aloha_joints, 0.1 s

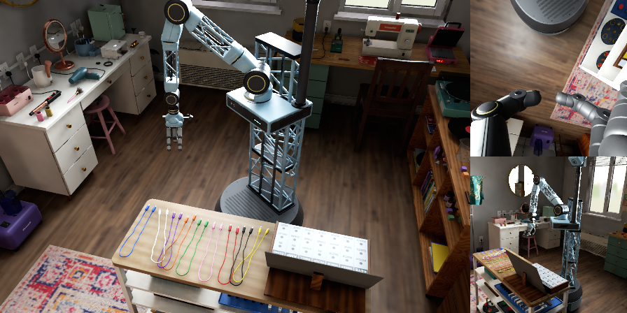R joints 44 44 3 132 -8 4 -88, 410 -293 110, 2 2 -100, 58 81 3, 24, tips 0 -25 158, 30 125 157, 0 23 160, -30 125 157. Torso joints 612. Base. Camera 1189 1318 1410, -46 -62 -63, -80 60 0
[0.761, 0.766, 0.053, 2.299, -0.132, 0.076, -1.544, 0.16, 0.000, -0.025, 0.158, 0.030, 0.125, 0.157, 0.000, 0.023, 0.160, -0.030, 0.125, 0.157, 0.612, 0.000, 0.000, 0.000]

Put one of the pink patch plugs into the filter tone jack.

[0.647, 0.767, 0.058, 2.360, 0.022, 0.006, -1.355, 0.16, 0.000, -0.025, 0.158, 0.030, 0.126, 0.156, 0.000, 0.023, 0.160, -0.030, 0.126, 0.156, 0.612, 0.000, 0.000, 0.000]
